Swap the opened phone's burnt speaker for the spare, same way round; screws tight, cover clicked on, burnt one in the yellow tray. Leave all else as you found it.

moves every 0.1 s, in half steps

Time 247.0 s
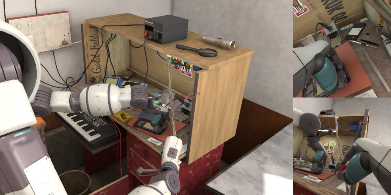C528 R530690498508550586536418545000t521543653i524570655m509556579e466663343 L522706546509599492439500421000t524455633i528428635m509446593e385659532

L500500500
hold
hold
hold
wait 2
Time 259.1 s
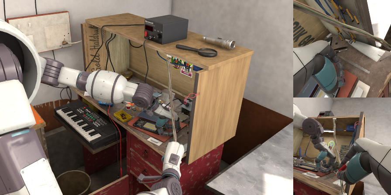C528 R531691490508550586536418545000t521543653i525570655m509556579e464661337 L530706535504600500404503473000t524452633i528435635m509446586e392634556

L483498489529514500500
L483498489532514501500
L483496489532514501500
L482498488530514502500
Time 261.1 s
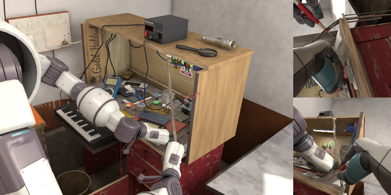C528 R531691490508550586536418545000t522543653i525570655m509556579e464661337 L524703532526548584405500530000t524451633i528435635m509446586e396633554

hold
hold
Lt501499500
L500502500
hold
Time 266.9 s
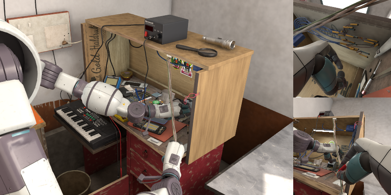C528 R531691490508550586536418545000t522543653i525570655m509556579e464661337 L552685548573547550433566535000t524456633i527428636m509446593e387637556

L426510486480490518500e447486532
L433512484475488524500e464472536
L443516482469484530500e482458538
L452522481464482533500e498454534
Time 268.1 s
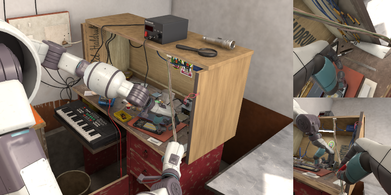C528 R531691490508550586536418545000t522543653i525570655m509556579e464661337 L529703539508599508404510473000t524456633i527428636m509446593e395617566

L504516502480490518500
hold
hold
hold
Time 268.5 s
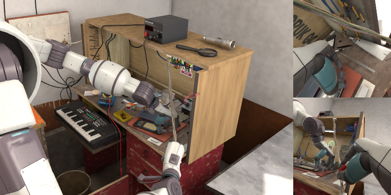C528 R531691490508550586536418545000t522543653i525570655m509556579e464661337 L529705539500600500405500468000t524456633i527428636m509446593e398616565

hold
L507504493
L513506487
L512506482
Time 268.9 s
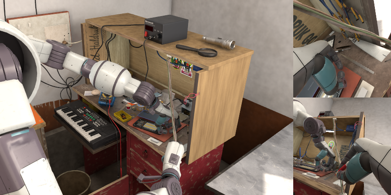C528 R531691490508550586536418545000t522543653i525570655m509556579e464661337 L530705538500600500405500468000t524456633i527428636m509446593e399617564

L510506486
L506508491
L503508498
hold
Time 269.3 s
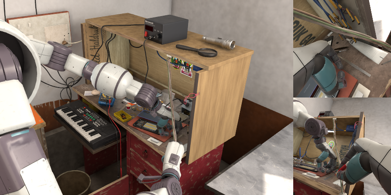C528 R531691490508550586536418545000t522543653i525570655m509556579e464661337 L531706536500600500405500468000t524456633i527428636m509446593e401618562

hold
L499500498
hold
hold
L499502498
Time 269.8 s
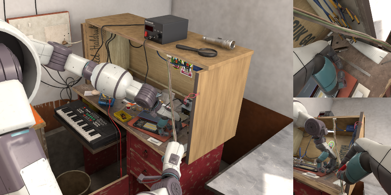C528 R531691490508550586536418545000t522543653i525570655m509556579e464661337 L531707536500600500405500468000t524456633i527428636m509446593e401618562

hold
L499504498
hold
L500504500
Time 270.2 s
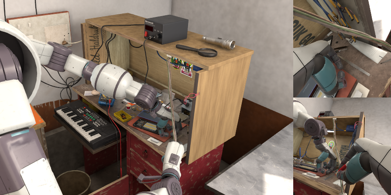C528 R531691490508550586536418545000t522543653i525570655m509556579e464661337 L531707535500600500405500468000t524456633i527428636m509446593e401618562

hold
L500504500
hold
L500504500
L500500500
hold
Li500499500
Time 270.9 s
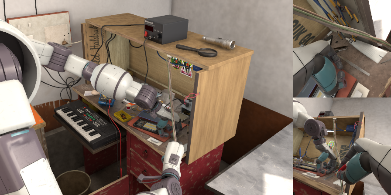C528 R531691490508550586536418545000t522543653i525570655m509556579e464661337 L531708535500600500405500468000t524456633i527428635m509446593e401619562

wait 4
L500502500
hold
hold
L500504500
Li500501500
hold
Li500500501
hold
Li500500501
Lt501499501
L499502498t500497500i500503500
Lt500495500i500505500
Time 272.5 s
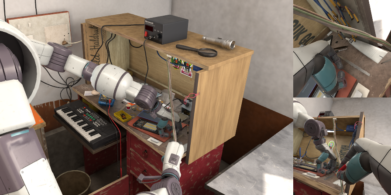C528 R531691490508550586536418545000t522543653i525570655m509556579e464661337 L531708535501600500405501468000t524455633i527428635m509446593e401619562

Lt500495500
Lt500496500i500505500
L498502501t500501500i500501500
Lt501498499i501503499m500500497
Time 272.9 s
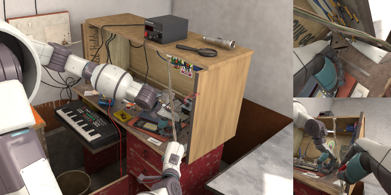C528 R531691490508550586536418545000t522543653i525570655m509556579e464661337 L531708535501600500405500468000t524451633i527433635m509446593e401619562

L498502501t501497498m500501496
Lm500501496
L500500500m500500496
Lt500498499m500500496
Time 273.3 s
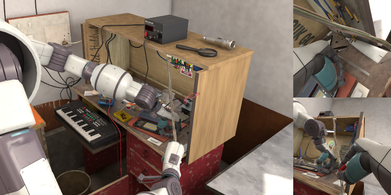C528 R531691490508550586536418545000t522543653i525570655m509556579e464661337 L531708535500600500405500468000t524450633i528433635m509446588e401619562

Lt500499500m500500496
Lm500499497
Lm500499499
L500500500
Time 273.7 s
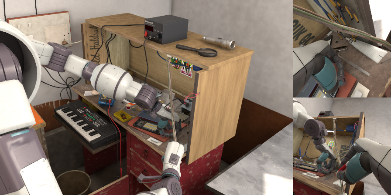C528 R531691490508550586536418545000t522543653i525570655m509556579e464661337 L531708535500600500405500468000t524451633i528434635m509445584e401619562

L500498500m500500501
Lt500498499
L500496500i500502499
L498496501m500500499
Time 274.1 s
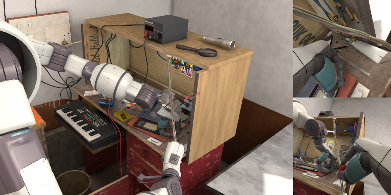C528 R531691490508550586536418545000t522543653i525570655m509556579e464661337 L531707535500600500405500468000t524451633i528434635m509445585e401619562

L497496502t500497499m500500498
L493496504t500498499
L491498508m500500499
L490498511m500500501
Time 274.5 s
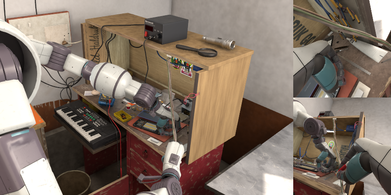C528 R531691490508550586536418545000t522543653i525570655m509556579e464661337 L530706536501600500405500468000t524450633i528434635m509445583e400618563

L490498511
L493498507m500500502
L495498503
hold
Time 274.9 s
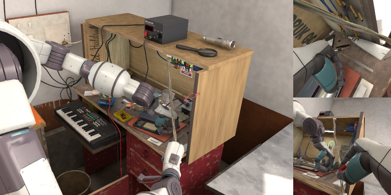C528 R531691490508550586536418545000t522543653i525570655m509556579e464661337 L529706538501600500405500468000t524450633i528434635m509445585e398618564

Lt500499499i500501499
hold
hold
Li500501500
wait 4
L502500496
L506500494t500501500i500499500m500500503
L507500493501502502500t500504500i499496500m500502505
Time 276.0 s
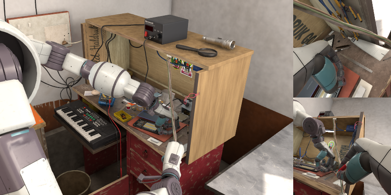C528 R531691490508550586536418545000t522543653i525570655m509556579e464661337 L529706537500600500405500468000t524451633i528433635m509446587e398618564

L507500493t500504500i499495500m500501505
L506500491m500500504
L505502492
L503502498m500499502
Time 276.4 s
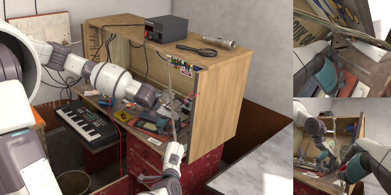C528 R531691490508550586536418545000t522543653i525570655m509556579e464661337 L530706535500600500405500469000t524455633i527428635m509446592e400618563

L503504501
L500504500
hold
hold
hold
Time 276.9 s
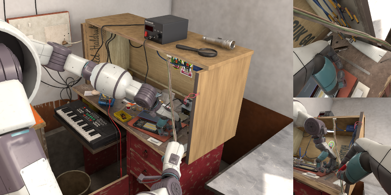C528 R531691490508550586536418545000t522543653i525570655m509556579e464661337 L531706536500600500405500469000t524455633i527428635m509446593e400618563

hold
L500502500
L500504500
L500504500
hold
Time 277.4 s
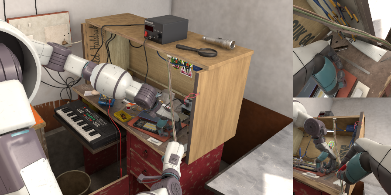C528 R531691490508550586536418545000t522543653i525570655m509556579e464661337 L531707536500600500405500469000t524455633i527428635m509446593e400619562

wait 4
L497500499
L494500499
L494500499
L494500499
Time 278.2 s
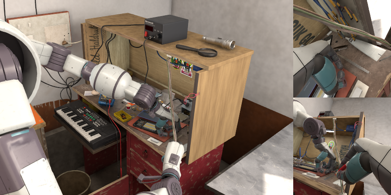C528 R531691490508550586536418545000t522543653i525570655m509556579e464661337 L530707535500600500405500469000t524455633i527428635m509446593e400619563

hold
hold
L500500500
hold
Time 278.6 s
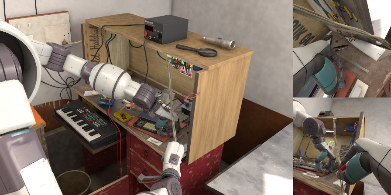C528 R531691490508550586536418545000t522543653i525570655m509556579e464661337 L529707535500600500405500469000t524455633i527428635m509446593e399619563

hold
hold
hold
hold
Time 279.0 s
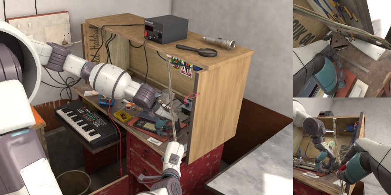C528 R531691490508550586536418545000t522543653i525570655m509556579e464661337 L529707535500600500405500469000t524455633i527428635m509446593e399619563

hold
L499500498
L497500499
hold
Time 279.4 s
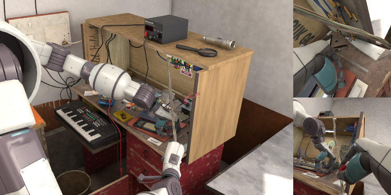C528 R531691490508550586536418545000t522543653i525570655m509556579e464661337 L529707535500600500405500469000t524455633i527428635m509446593e399619563

hold
hold
hold
hold
hold
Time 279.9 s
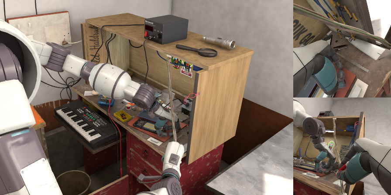C528 R531691490508550586536418545000t522543653i525570655m509556579e464661337 L529707535500600500405500469000t524455633i527428635m509446593e399619563

L497500499
L496500498
hold
hold
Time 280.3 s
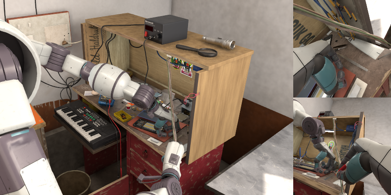C528 R531691490508550586536418545000t522543653i525570655m509556579e464661337 L528707535500600500405500469000t524455633i527428635m509446593e398619563

hold
hold
hold
L497500499
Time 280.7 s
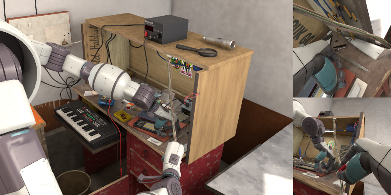C528 R531691490508550586536418545000t522543653i525570655m509556579e464661337 L528707535500600500405500469000t524455633i527428635m509446593e398619563

hold
L497500499
hold
hold
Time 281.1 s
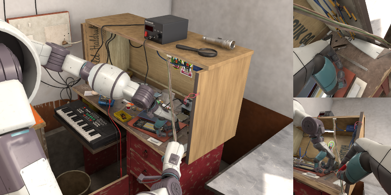C528 R531691490508550586536418545000t522543653i525570655m509556579e464661337 L528707535500600500405500469000t524455633i527428635m509446593e398619563

hold
hold
hold
hold
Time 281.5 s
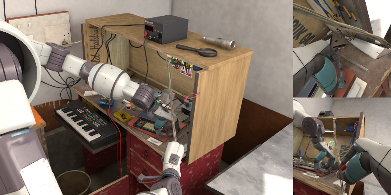C528 R531691490508550586536418545000t522543653i525570655m509556579e464661337 L528707535500600500405500469000t524455633i527428635m509446593e398619563

hold
L497500499
hold
L496500498e501494504
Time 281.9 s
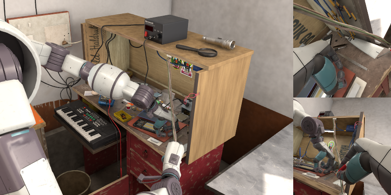C528 R531691490508550586536418545000t522543653i525570655m509556579e464661337 L528707535500600500405500469000t524455633i527428635m509446593e398619563

L497498499
L497498499
L497500499498498501500
hold
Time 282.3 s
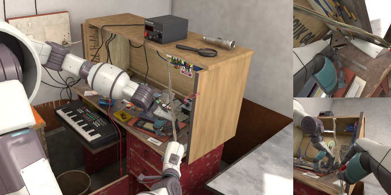C528 R531691490508550586536418545000t522543653i525570655m509556579e464661337 L527707534499600500405499468000t524455633i527428635m509446593e398618564

L500500500500500500500
hold
hold
hold
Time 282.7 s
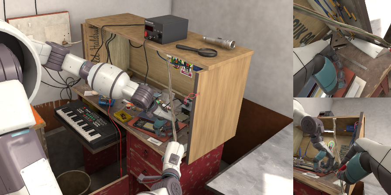C528 R531691490508550586536418545000t522543653i525570655m509556579e464661337 L527707534500600500405500469000t524455633i527428635m509446593e398618564

hold
hold
L499500498
L497500499
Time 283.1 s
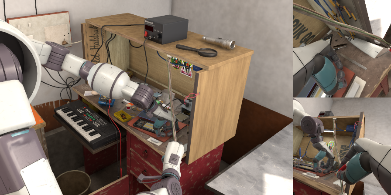C528 R531691490508550586536418545000t522543653i525570655m509556579e464661337 L527707534500600500405500469000t524455633i527428635m509446593e398618564

L497500499
hold
L499498498
hold
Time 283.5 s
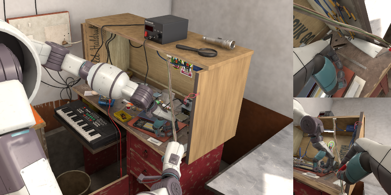C528 R531691490508550586536418545000t522543653i525570655m509556579e464661337 L527707534500600500405500469000t524455633i527428635m509446593e397619564

hold
hold
hold
hold
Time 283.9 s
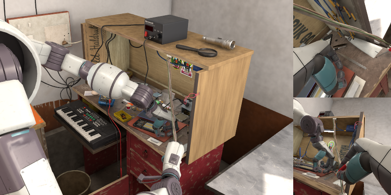C528 R531691490508550586536418545000t522543653i525570655m509556579e464661337 L527707534500600500405500469000t524455633i527428635m509446593e397618564

hold
L500498500
Rt502510497i500492497 L499498503
L500498507
L500498512
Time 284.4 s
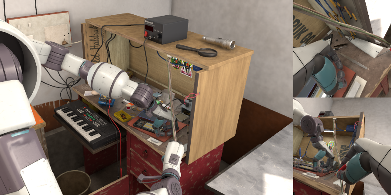C528 R531691490508550586536418545000t522544653i524570655m509556579e464661337 L527706535500600500405500469000t524455633i527428635m509446593e397618564

L502498513
L502500513
hold
hold
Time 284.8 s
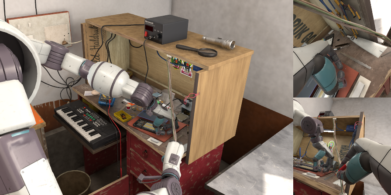C528 R531691490508550586536418545000t522544653i524571655m509556579e464661337 L527706537500600500405500469000t524455633i527428635m509446593e397618565

hold
L494476509509504492500
L486454519520510482500
L480442527530514473500
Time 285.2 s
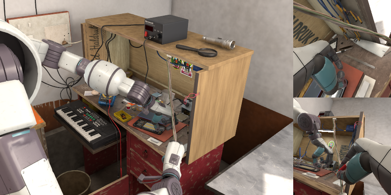C528 R531691490507550586536418545000t522544653i524571655m509556579e464661337 L526700540508599509404510473000t524455633i527428635m509446593e393617567

L479452526534518468500e436504523
L490460521538518466500e442516514
L503466515538520466500e451526501
L512474504538520466500e460542490
